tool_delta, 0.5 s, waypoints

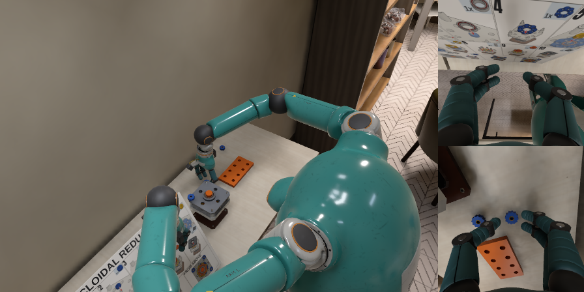R -72 1052 925, -1 100 0, -63 -1 77, 34, tips 0 -26 145, 12 25 146, -12 25 147. L -139 864 490, 1 100 0, 58 -1 81, 39, tips 0 29 145, 12 -27 147, -12 -27 147. Base. Camera 1082, -2 69 73, 100 2 0

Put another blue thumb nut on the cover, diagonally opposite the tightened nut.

R500500514501500500496t500504500i500497500m500496500 L501500500501500499501t500500500i500500500m500501500 B500500500
